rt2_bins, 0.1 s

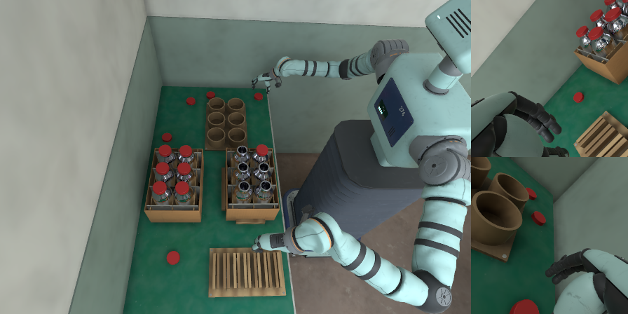R 412 -498 86, 0 0 -100, 89 -45 0, 67, tips 13 0 104, 20 79 106, 5 79 106. L 502 375 312, 0 1 -100, -100 0 0, 16, tips 12 -26 105, 20 -54 105, 5 -54 106. Base. Camera 640 567 1086, -7 -54 -84, -100 3 6

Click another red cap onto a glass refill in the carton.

0 127 122 119 127 128 126 42 128 128 128 128 128 128 128 128 128 128 128 128 128 128 128 207 128 128 128 128 128 128 128 128 128 128 128 128
